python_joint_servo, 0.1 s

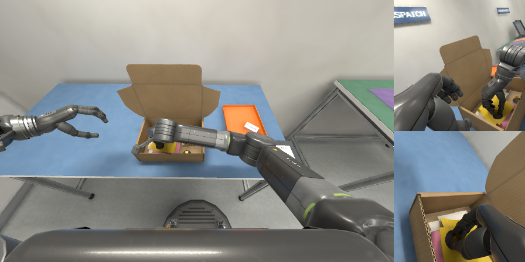R joints 57 -1 -78 92 29 -75 46, 400 181 848, 0 0 -100, 76 65 0, 8, tips 16 37 124, 21 60 126, 4 59 126, -13 53 122, -27 55 110. L joints 76 102 -87 114 -20 39 117, 364 342 1021, 16 -57 -81, -74 47 -48, 44, tips 15 -17 124, 21 -76 125, 4 -76 125, -13 -76 122, -28 -78 110. Torso joints 299. Base. Head 0 52. Camera 83 4 1380, 59 0 -81, 0 -100 0
right.servo_j([1.003, -0.018, -1.367, 1.605, 0.503, -1.307, 0.802])
right.gripper.move(0.008)
right.move_thumb(0.016, 0.037, 0.124)
right.move_index(0.021, 0.060, 0.126)
right.move_middle(0.004, 0.059, 0.126)
right.move_ring(-0.013, 0.053, 0.122)
right.move_little(-0.027, 0.055, 0.110)
left.servo_j([1.329, 1.787, -1.519, 1.982, -0.342, 0.688, 2.037])
left.gripper.move(0.044)
left.move_thumb(0.015, -0.017, 0.124)
left.move_index(0.021, -0.076, 0.125)
left.move_middle(0.004, -0.076, 0.125)
left.move_ring(-0.013, -0.076, 0.122)
left.move_little(-0.028, -0.078, 0.110)
torso.move(0.299)
base.move(0.000, 0.000, 0.000)
head.move(-0.001, 0.901)

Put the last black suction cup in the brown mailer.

right.gripper.move(0.009)
right.move_thumb(0.016, 0.036, 0.124)
right.move_middle(0.004, 0.060, 0.125)
right.move_ring(-0.013, 0.055, 0.122)
right.move_little(-0.027, 0.057, 0.110)
left.move_ring(-0.012, -0.077, 0.121)
